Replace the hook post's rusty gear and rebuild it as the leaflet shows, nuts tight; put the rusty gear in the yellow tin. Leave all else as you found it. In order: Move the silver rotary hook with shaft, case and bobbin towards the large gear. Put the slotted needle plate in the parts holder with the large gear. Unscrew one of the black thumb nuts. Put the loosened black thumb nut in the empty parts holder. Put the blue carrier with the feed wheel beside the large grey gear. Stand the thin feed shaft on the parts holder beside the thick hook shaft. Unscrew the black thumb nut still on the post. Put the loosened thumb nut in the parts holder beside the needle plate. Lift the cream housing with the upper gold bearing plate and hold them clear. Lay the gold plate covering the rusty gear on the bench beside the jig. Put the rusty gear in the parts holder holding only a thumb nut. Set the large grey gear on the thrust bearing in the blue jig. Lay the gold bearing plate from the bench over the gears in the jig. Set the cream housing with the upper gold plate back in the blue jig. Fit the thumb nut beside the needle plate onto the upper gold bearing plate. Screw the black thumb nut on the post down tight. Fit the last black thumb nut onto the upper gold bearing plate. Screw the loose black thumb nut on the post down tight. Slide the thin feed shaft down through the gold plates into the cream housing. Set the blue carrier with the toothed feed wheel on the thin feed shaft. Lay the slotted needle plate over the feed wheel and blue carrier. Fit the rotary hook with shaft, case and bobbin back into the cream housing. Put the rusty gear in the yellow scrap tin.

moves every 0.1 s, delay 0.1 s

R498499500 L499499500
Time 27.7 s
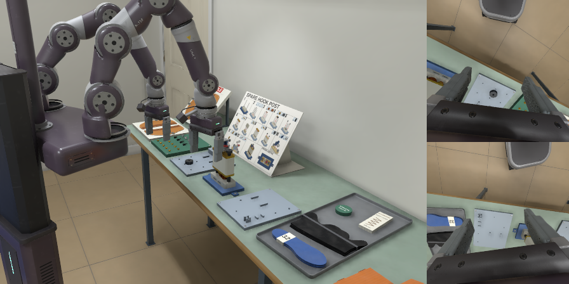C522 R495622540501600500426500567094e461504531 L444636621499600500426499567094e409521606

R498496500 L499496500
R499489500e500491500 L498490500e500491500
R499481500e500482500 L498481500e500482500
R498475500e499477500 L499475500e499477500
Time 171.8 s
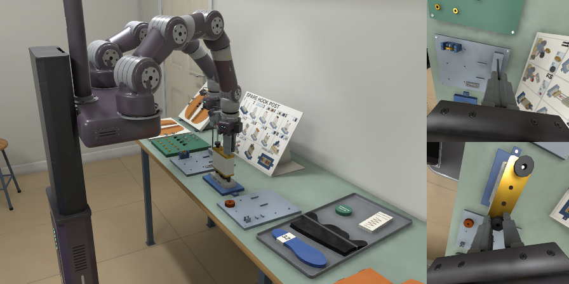C522 R516644601501600501549499587022e494525577 L499647688496600496587506548004e461544656

hold
hold
R499499497
R502499492
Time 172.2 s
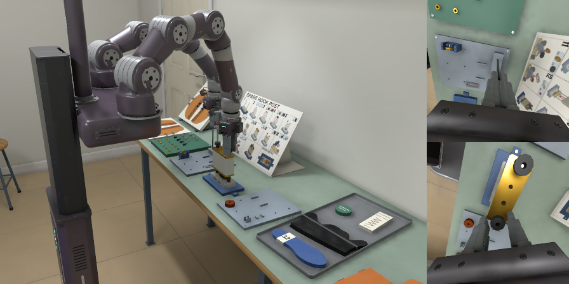C522 R516644601500600501549500587035e494525577 L499647688495600496587506548004e461544656

R507499487
R508499484
R505499484
R497500482
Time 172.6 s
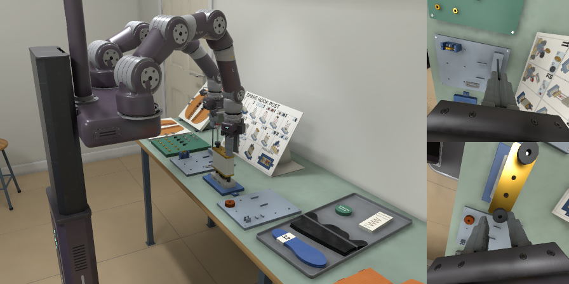C522 R519644597500600501549499587036e497524573 L499647688496600496587506548004e461544656

R490500482
R485500487
R484499493
R482499501
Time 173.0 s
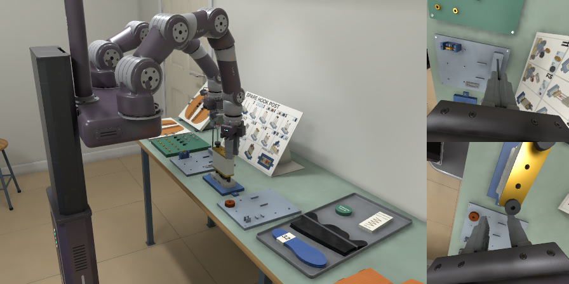C522 R516644591500600501550499587035e496522572 L499647688495600496587506548004e461544656

R482499507
R483499509
R485500509
R489500510
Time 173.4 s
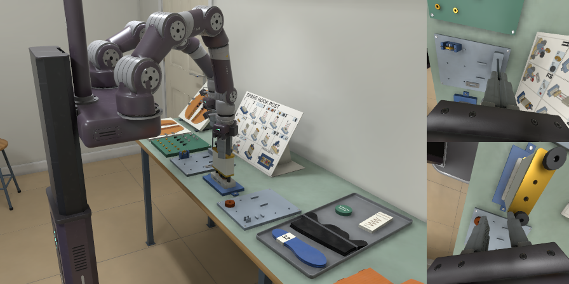C522 R509644593500600500549500587034e492522575 L499647688496600496587506548004e461544656

R494500513
R500500516
R507500517
R513500512
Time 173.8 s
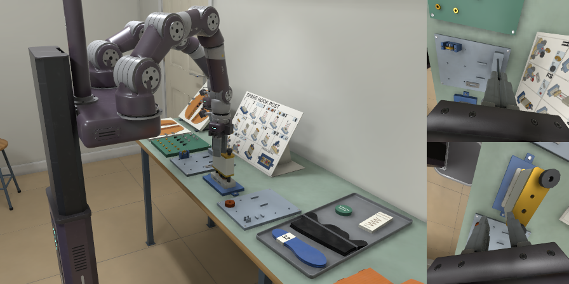C522 R507644598500600500549500587034e490523578 L498647688496600496587505548004e461545656

R517500505
R520500497 L500499499
R519500490500501499500
R515500488 L499499499500500500500
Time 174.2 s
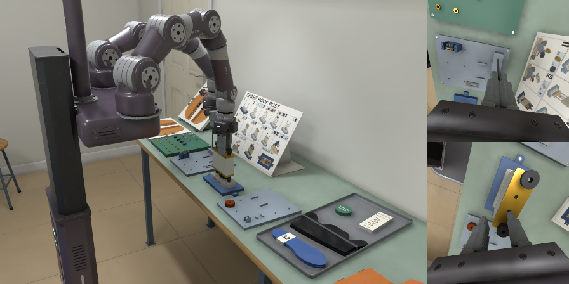C522 R513645601499600501548500588035e494525577 L499647688496600496587506548004e461544656

R512499488
R509499487
R504499484
R498499481
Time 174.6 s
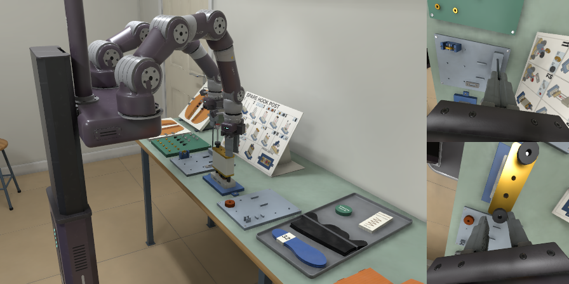C522 R519645597500600501549499587036e496525574 L499647688496600495587506548004e461544656

R491499481
R485499486
R484499493
R482499501
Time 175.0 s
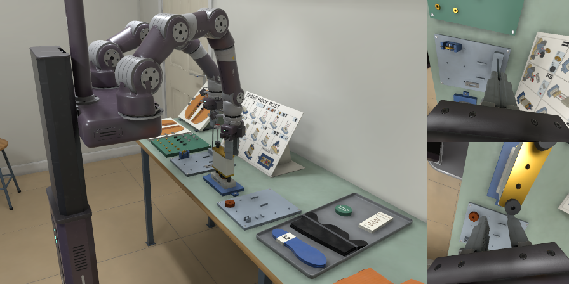C522 R516645591501600501550499587035e496523572 L499647688496600496587506548004e461544656

R483499507
R485500508
R486500508
R490500510
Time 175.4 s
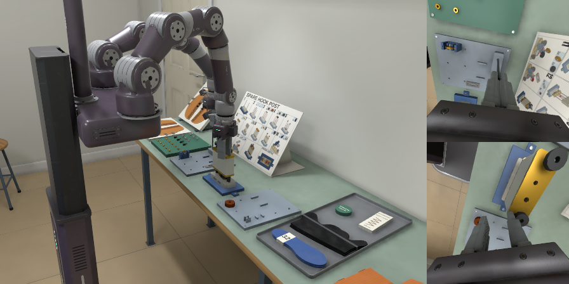C522 R509645593500600500549500587035e492522575 L498647688496600495587506548004e461544656

R494499514
R500499516
R507499516
R513499512
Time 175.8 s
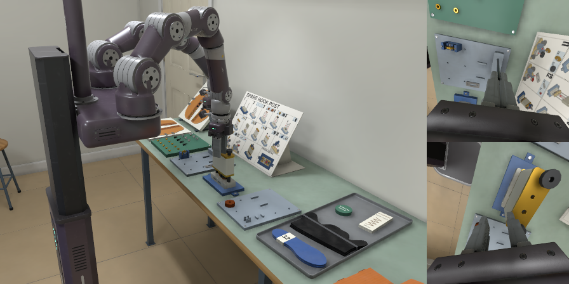C522 R507645598500600500549500587034e490524578 L498647688496600496587506548004e461545656

R518500506
R520500497
R518499491
R511499495
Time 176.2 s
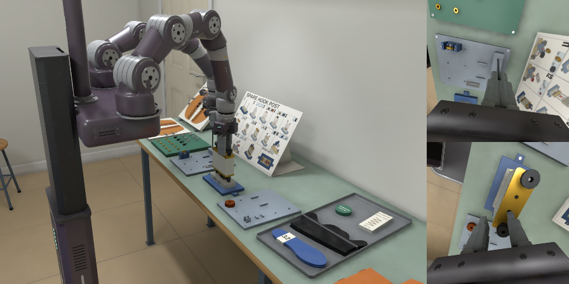C522 R513645601500600501548500588035e493525577 L499647688496600495587506548004e461545656

R505499500500497499500
R502498502500477499500
R500499501500456500500
R500499500500444500500
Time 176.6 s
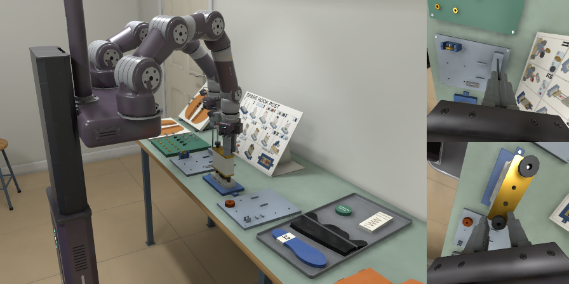C522 R516645601500600500529500596035e494526577 L499647688496600496587506548004e461544656

R500500499500442500500
R500499498500442500500
R499499499500443500500
R499499499500443500500
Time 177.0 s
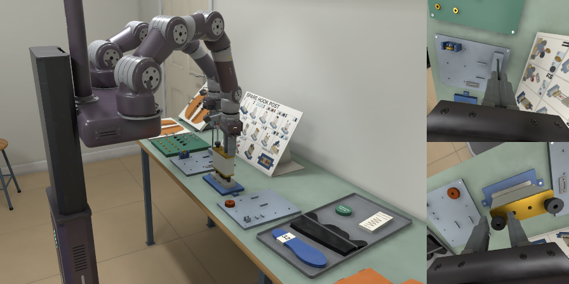C522 R516645601500600500448500586035e494526577 L499647688496600495587506548004e461544656

R499499499500443500500
R500499499500443500500
R500499499501442500500
R499499499500442500500
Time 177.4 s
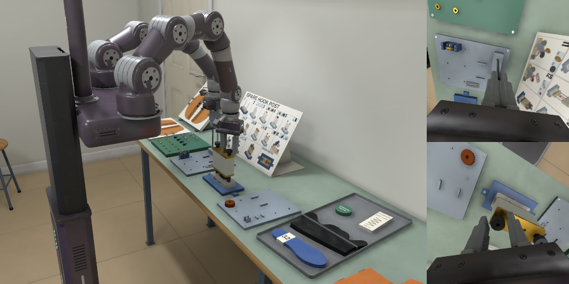C522 R516645601501600500402500520035e494526577 L499647688496600495587506548004e461544656

R499499499500443500500
R499499499500442500500
R500500499500442500500e504500502 Le501503500
R500499499500443500500
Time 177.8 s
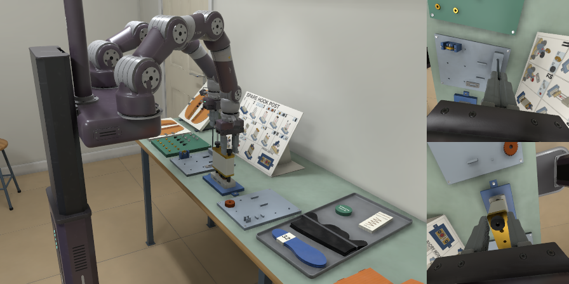C522 R516645601500600500420500440035e494525577 L499647688496600495587506548004e461544656

R500499499500443500500
R499500498501442500500
R499499498501442500500
R499499498500442500500
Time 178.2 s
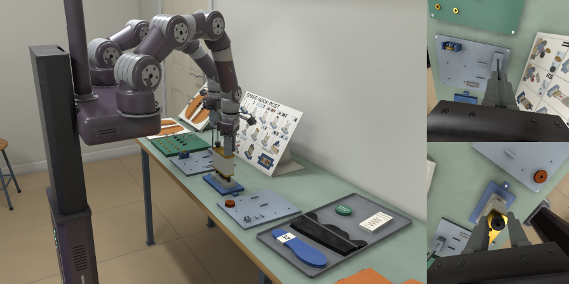C522 R516645601500600501491501400035e494525577 L499647688496600495587506548004e461545656

R499499499500447500500
R499499499500465500500
hold
hold
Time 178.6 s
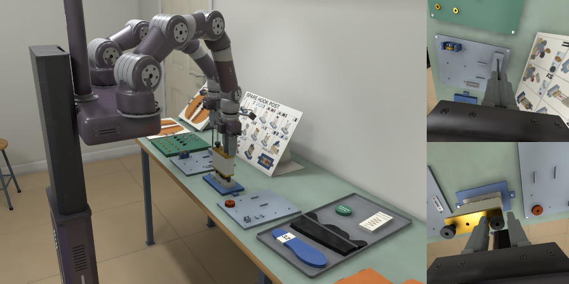C522 R516645601500600500550500413035e494525577 L499647688496600495587506548004e461544656

R500499499500500500465
hold
hold
hold
